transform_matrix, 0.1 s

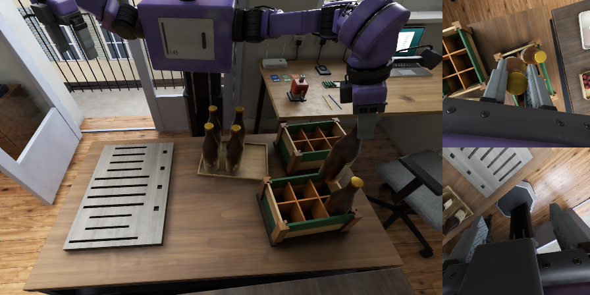R 403 -239 412, 0 0 -100, -34 -94 0, 94. L 575 485 344, 10 36 -93, 96 -27 -1, 28. Base. Camera 948 204 669, -66 -6 -75, -9 100 0
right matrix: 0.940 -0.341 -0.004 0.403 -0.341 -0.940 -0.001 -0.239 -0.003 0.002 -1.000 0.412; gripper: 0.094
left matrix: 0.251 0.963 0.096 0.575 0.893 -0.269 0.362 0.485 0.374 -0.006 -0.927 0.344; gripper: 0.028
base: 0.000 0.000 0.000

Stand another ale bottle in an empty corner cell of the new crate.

right matrix: 0.940 -0.341 -0.004 0.402 -0.341 -0.940 -0.001 -0.240 -0.003 0.002 -1.000 0.412
left matrix: 0.259 0.961 0.097 0.577 0.889 -0.276 0.365 0.487 0.377 -0.008 -0.926 0.331; gripper: 0.017
